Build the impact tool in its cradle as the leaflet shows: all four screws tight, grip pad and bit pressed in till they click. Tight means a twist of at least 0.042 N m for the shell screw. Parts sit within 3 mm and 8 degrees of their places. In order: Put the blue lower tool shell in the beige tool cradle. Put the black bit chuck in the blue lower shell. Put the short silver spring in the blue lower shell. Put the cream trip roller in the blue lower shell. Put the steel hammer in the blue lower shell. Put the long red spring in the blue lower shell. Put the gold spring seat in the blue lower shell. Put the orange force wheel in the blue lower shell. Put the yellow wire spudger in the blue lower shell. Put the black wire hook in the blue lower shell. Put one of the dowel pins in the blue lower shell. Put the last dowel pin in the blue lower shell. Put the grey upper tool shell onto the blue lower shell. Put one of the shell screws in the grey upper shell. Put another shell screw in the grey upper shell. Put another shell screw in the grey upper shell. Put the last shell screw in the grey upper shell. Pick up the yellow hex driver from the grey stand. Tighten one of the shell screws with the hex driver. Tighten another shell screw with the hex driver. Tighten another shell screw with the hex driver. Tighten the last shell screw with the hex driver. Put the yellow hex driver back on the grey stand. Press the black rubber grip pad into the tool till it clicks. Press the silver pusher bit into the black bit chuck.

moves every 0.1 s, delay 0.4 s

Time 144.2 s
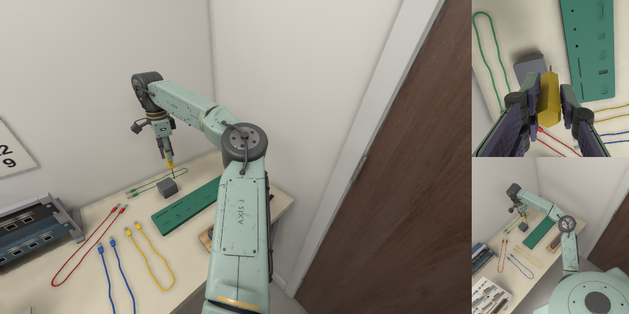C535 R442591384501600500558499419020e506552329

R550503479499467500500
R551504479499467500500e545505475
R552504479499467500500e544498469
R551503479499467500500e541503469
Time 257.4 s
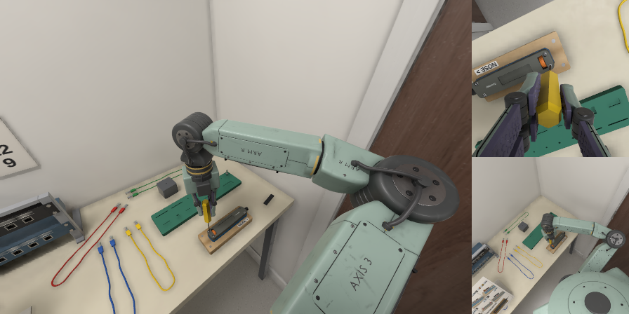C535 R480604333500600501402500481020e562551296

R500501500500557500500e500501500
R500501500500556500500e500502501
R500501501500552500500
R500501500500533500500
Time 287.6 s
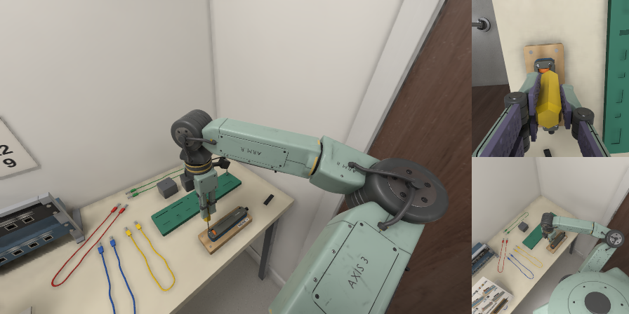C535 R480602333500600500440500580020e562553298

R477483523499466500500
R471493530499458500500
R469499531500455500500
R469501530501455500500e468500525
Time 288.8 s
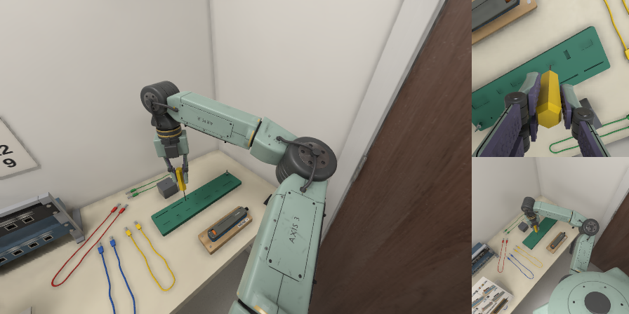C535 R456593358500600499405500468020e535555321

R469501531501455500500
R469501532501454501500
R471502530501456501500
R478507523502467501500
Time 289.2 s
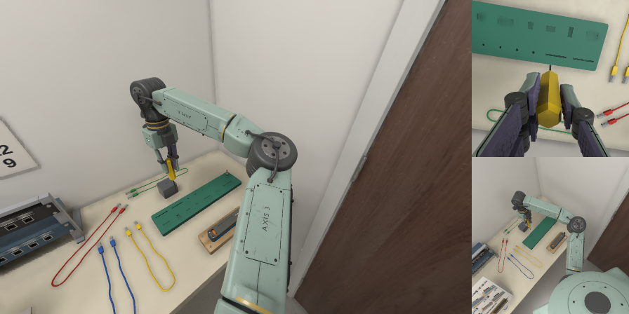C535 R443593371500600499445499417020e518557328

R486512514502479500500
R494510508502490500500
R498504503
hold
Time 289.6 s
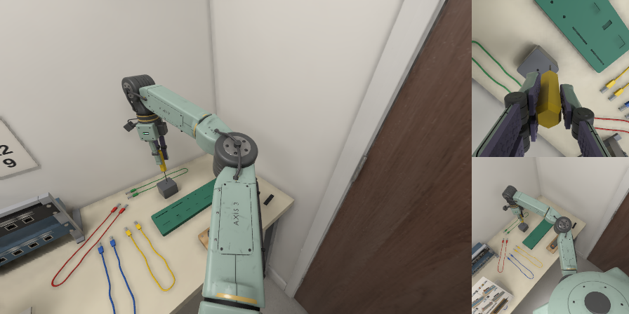C535 R431593384500600498507498400020e498558331

hold
hold
R500502500
R500504500
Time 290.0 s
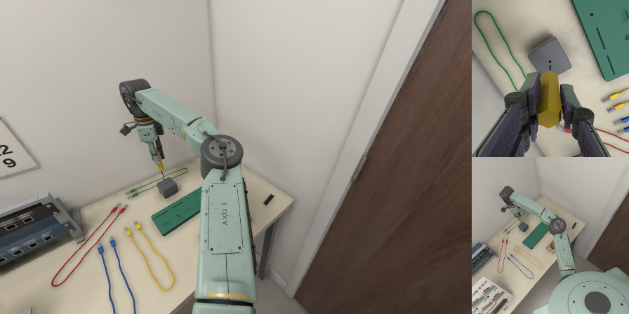C535 R427597388500600500526500403020e494560332

R500506500
R500506500
R501506500
R501506501
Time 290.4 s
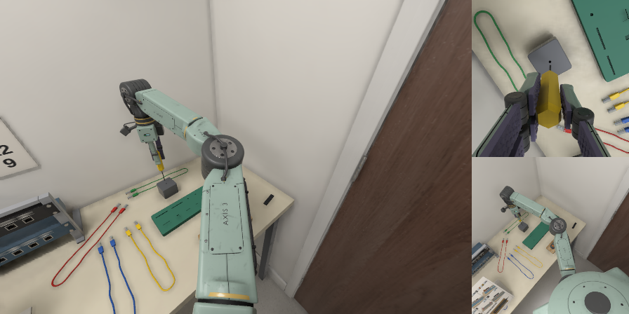C535 R427597388500600500526500403020e494560332

R500506501
R500506500
R500505499
R500504500
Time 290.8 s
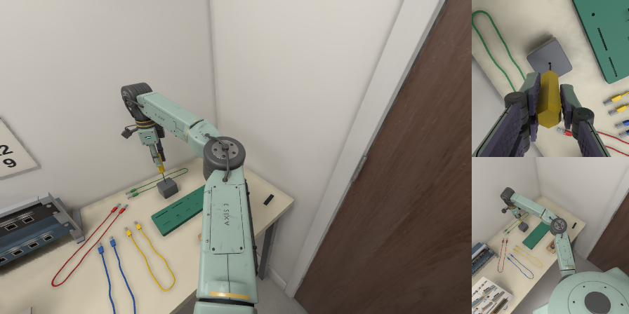C535 R427600388500600500525500403020e495562332

R500503500
R500501500
hold
hold
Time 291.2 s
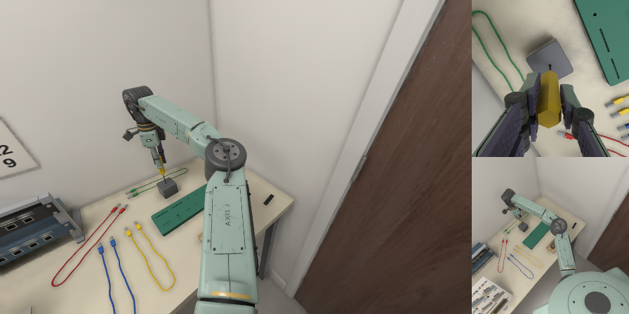C535 R427602388500600500526500403020e495563333

hold
R500507500
R500515500
R500520500
R500519500
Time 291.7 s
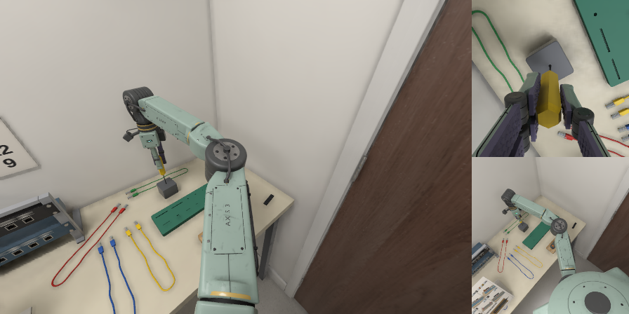C535 R427602388500600500526500403020e495563333

R500515500
R500511500
hold
hold
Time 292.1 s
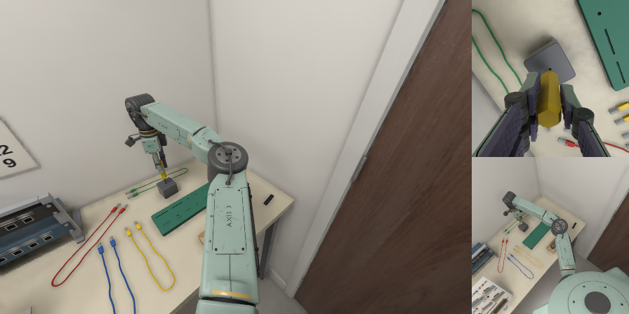C535 R427610388500600500526500403020e497567333

R500500500
hold
R500500500500500500524
hold
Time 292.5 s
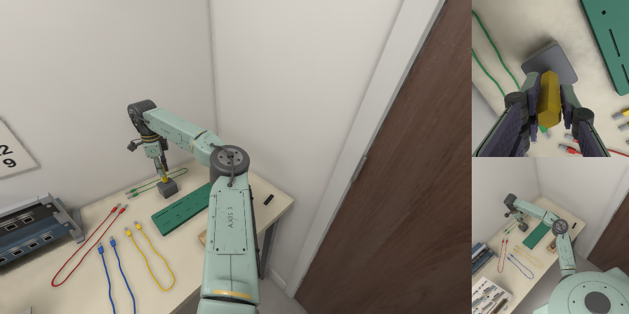C535 R427612388500600500525500403020e498568334

hold
hold
hold
hold
R500498500
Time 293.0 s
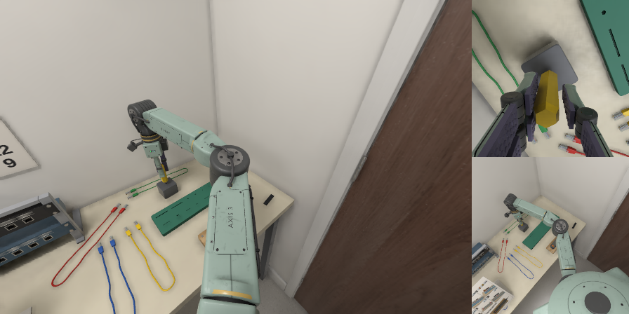C535 R427612388500600500525500403029e498568334

R500486500
R501471500
R505458499500499500500
R512455499500498500482
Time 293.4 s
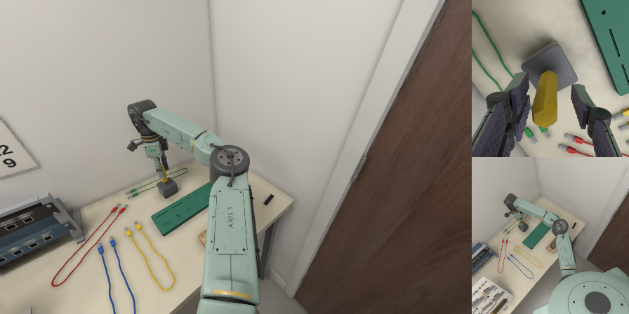C535 R427612388500600500525500403045e498568334

R529474497500495500500
R546497496500492500500e547492494
R555513496499491500500e556499493
R556516495499491500500
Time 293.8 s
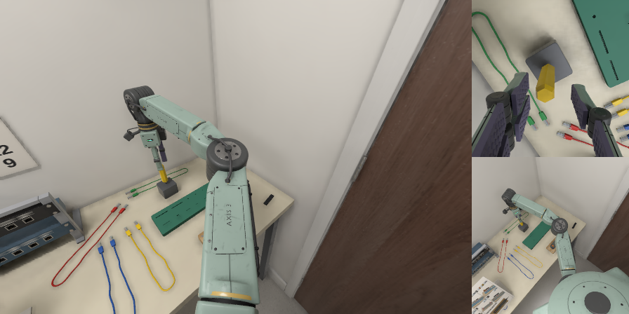C535 R430597388500600500527500404043e497560332

R555517494499491500500
R555517494499491500500
R556517495499491500500
R556517495500491499500e544500479
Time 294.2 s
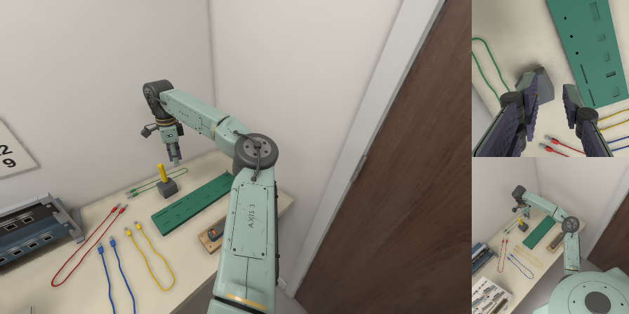C535 R451599386500600501539501408027e518559329

R555517494500491499500e541498477
R555516494499491500500e539504477
R555516495499491500500
R556517495499491500500
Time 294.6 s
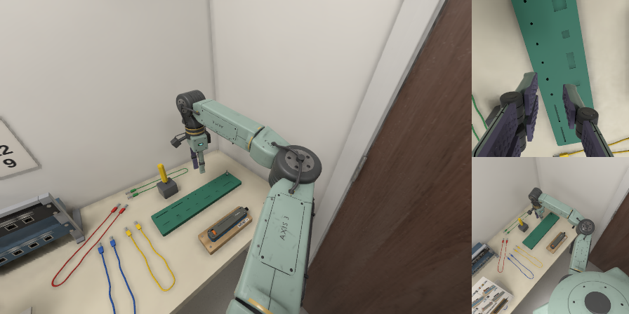C535 R471605384499600501549501413027e533563324

R555517494500490499500
R554516495500490500500
R554516495500491500500
R555516495499492499500
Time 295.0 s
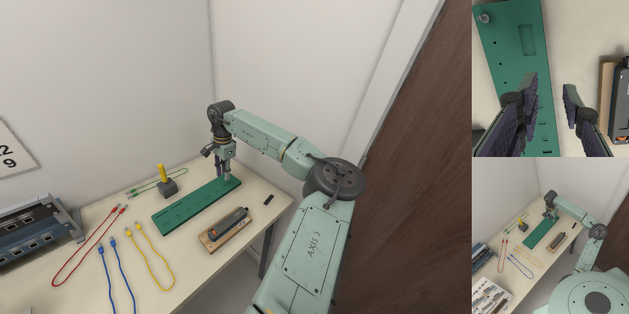C535 R497613381500600500561500421027e554566311

R555516494499491499500
R551516495500491500500
R537520496500494500500
R521521498500497499500
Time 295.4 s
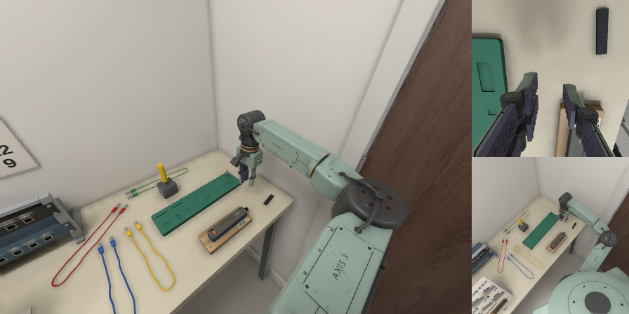C535 R517619379499600501571501429027e563569303

R508514500
hold
R500500500
R499500500500500500500
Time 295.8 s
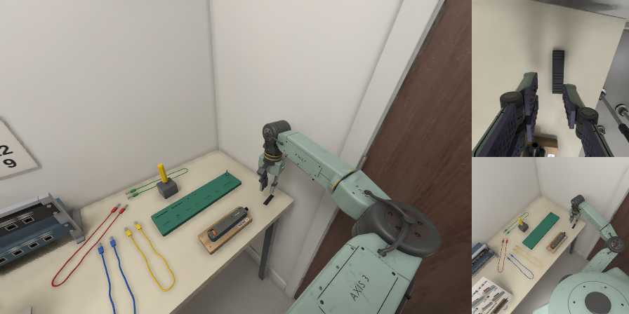C535 R536627376499600500578500437027e571574294

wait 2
R501510498
R501521497500501500500
R501523497
R501518498
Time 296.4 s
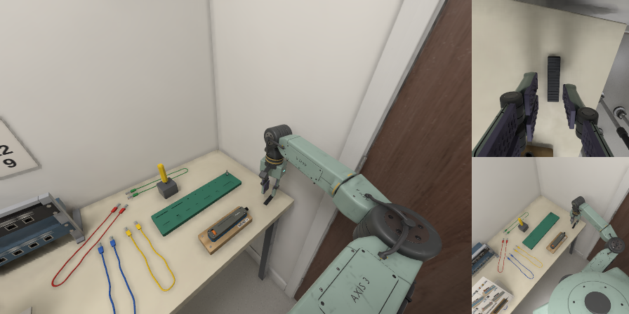C535 R537629376500600500578500438027e572576293

R501510499
hold
hold
R499500500500500500474
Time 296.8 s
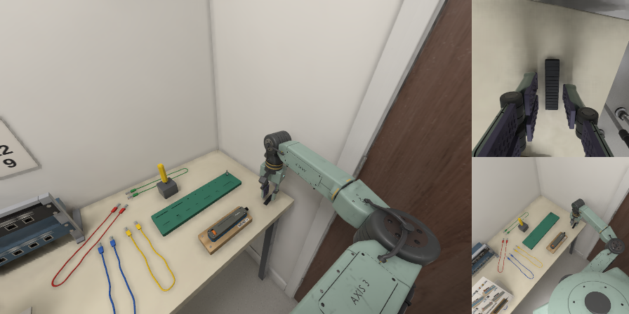C535 R537635375500600500578500437027e572579292

hold
hold
hold
hold
hold
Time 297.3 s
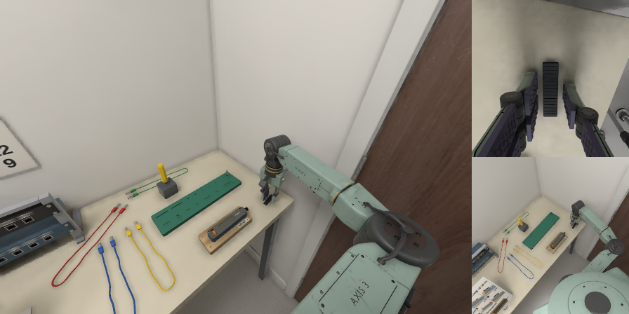C535 R537638375500600500578500437026e573580292

hold
hold
R500486500
R499472499
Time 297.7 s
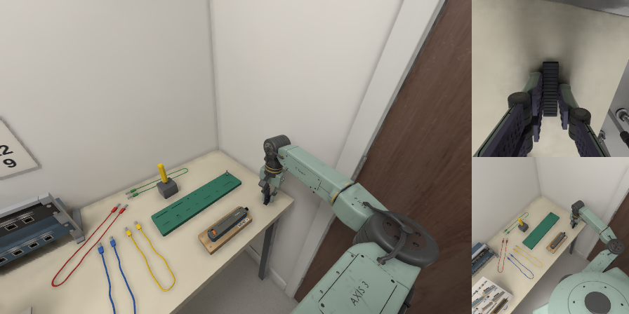C535 R537638375500600500578500437016e573580292

R491464492500501500500
R480465484500502500500
R468477475500503500500
R459490468499504500500
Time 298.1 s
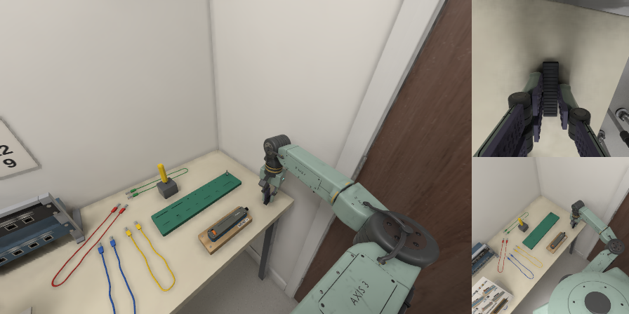C535 R537636375500600500578500437015e573579292

R457498466499505500500
R456498466499505501500
R455498465499505501500
R457499466499505501500
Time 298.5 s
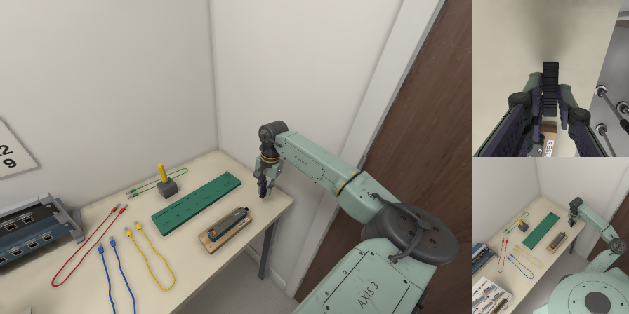C535 R529623369500600501576500435015e573572290

R457500466499505501500
R460502469500504501500
R472510479
R486517489499501500500e497509507
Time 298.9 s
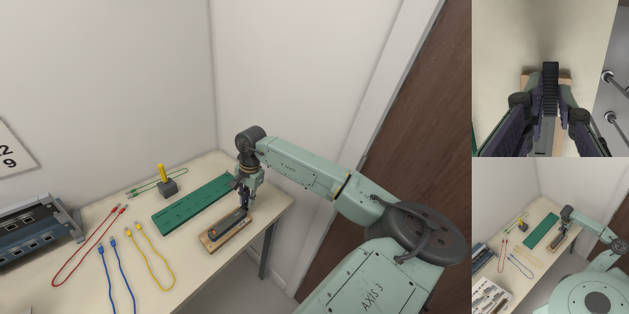C535 R508621353501600500570500429015e572569290

R495514497
hold
hold
hold
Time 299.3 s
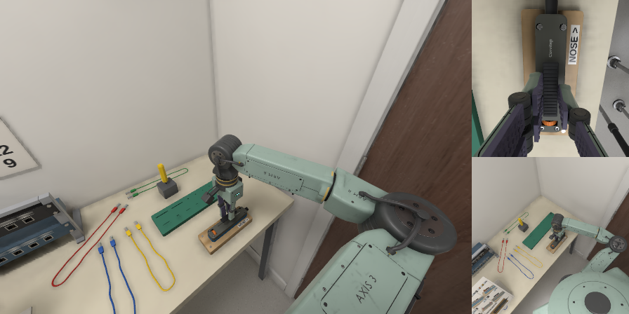C535 R495623343500600501567500426015e571568293

hold
R500503500500501500500
R500505499
R500506499
R500506500
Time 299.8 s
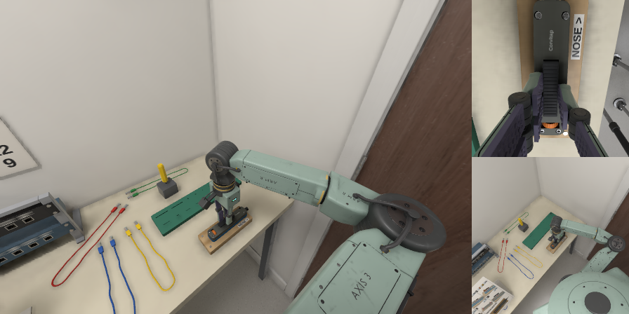C535 R494626342500600500567500426015e570570294

R500505500
hold
hold
R500500500
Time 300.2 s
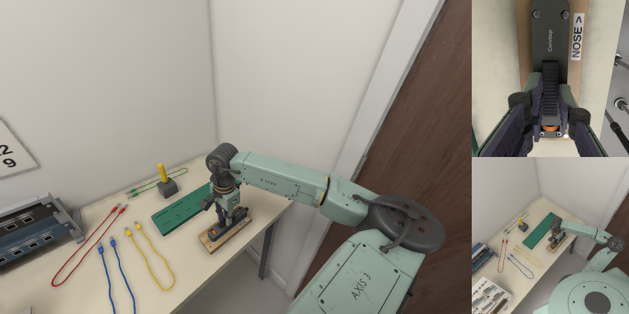C535 R494628342500600500566500425015e570571294

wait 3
R500500500500500500514
R500500500500500500513
hold
hold
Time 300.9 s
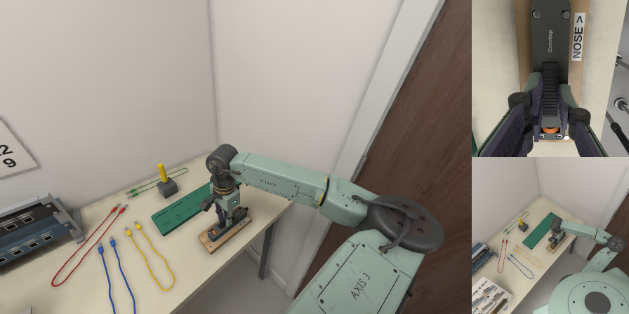C535 R494628342500600500566500425015e570571294

R500497500
R500486501
R500476503502504500490
R497475512508518498500
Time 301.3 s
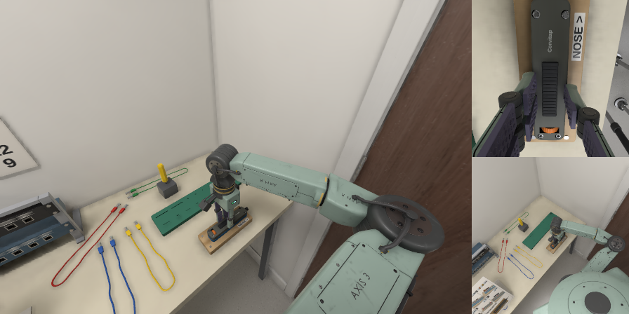C535 R494628342500600500566500425028e570571294

R495482522513531496500
R494493528517539495500
R495500529518541495500
R494502529519541497500
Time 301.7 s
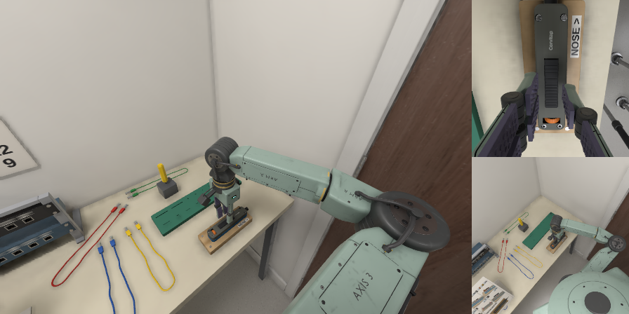C535 R494621344502600504558503418019e569566294

R494502529521541498500
R494503530523540500500e475491522
R494503530525539502500e474497523
R494503530527538504500e474500523
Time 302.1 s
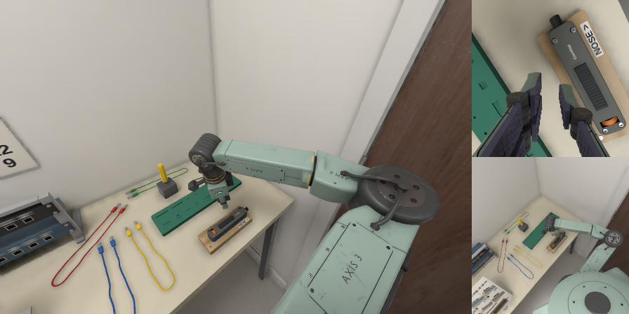C535 R492619355515597522512520403018e564558298

R494502530528537505500e473503523
R494502529530534507500
R494503529532533508500
R494503529533531510500
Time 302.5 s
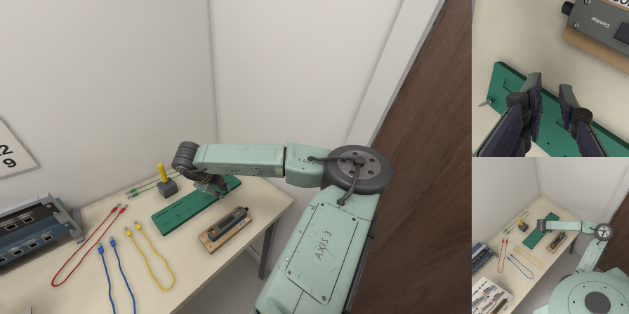C535 R489620367532586539459550423018e553553307

R494503529534529511500
R494503528535526512500e475515518
R494503529537524513500e471511517
R494502529539523514500e468505515
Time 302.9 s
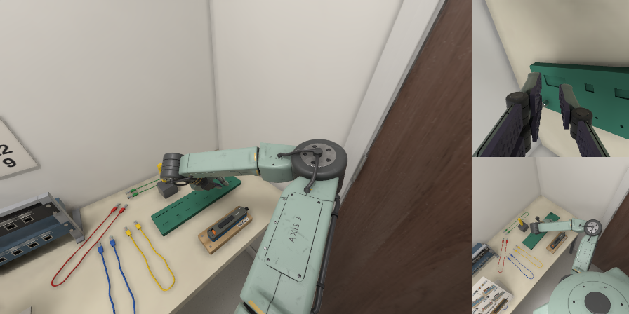C535 R487621380548570553427565479018e542555317

R494503528538520514500e462502514
R496506528537519514500e460503513
R499509527532516512500e465509511
R504515521520510507500e479515508
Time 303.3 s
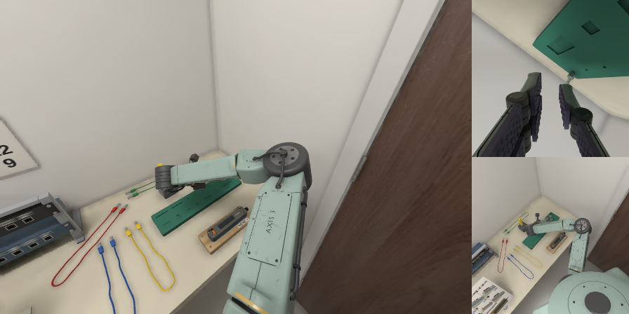C535 R485622392559549564420546539018e531562325

R508517514509504503500
R507512507
hold
hold
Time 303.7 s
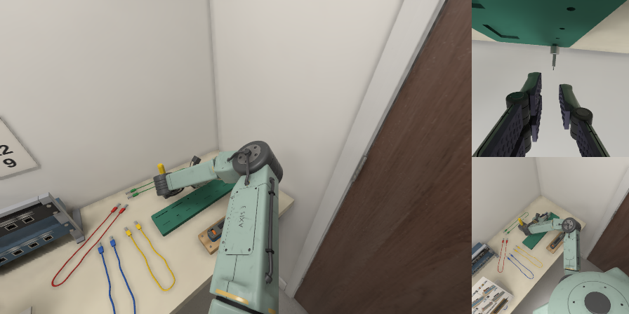C535 R484625404570528566430504572018e515564331

hold
R505502504500500500490
R510502507
R511502508
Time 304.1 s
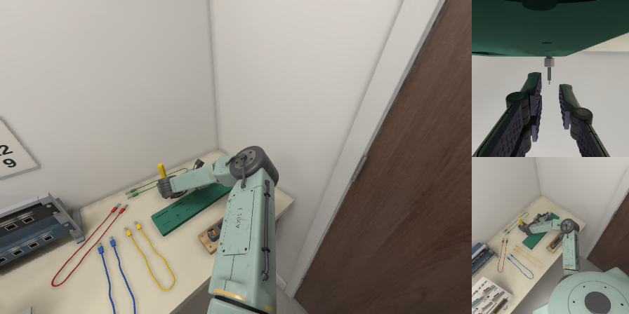C535 R486629406571526566432500573018e513568332

R508502507
R505503505
R503503503
R501502501
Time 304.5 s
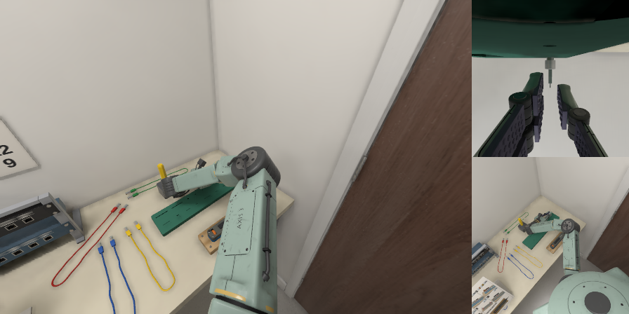C535 R489629408571526566432500573008e515568332

hold
R499502500499500500493
hold
hold
